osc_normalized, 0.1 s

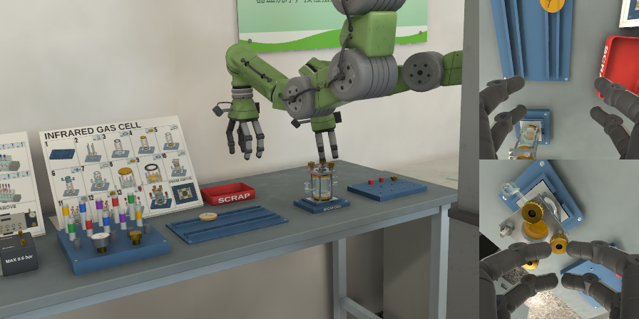R 492 -7 132, -8 -12 -99, 82 -57 0, 13, tips 18 -14 131, 18 15 132, -18 9 131, -18 -9 131. L 562 232 179, 0 0 -100, 100 -1 0, 74, tips 19 45 146, 18 -45 147, -18 -45 146, -18 45 146. Base. Camera -702 881 467, 87 -44 -21, -46 -89 -5

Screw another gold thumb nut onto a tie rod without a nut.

[-0.011, 0.010, 0.004, 0.001, 0.001, -0.295, 0.80, 0.000, 0.000, 0.000, 0.000, 0.000, 0.000, 0.000, -0.009, 0.000, 0.000, 0.009, 0.000, 0.000, 0.000, 0.000, 0.000, 0.000, 0.000, -0.17, 0.000, 0.000, 0.000, 0.000, 0.000, 0.000, 0.000, 0.000, 0.000, 0.000, 0.000, 0.000, 0.000, 0.000, 0.000]
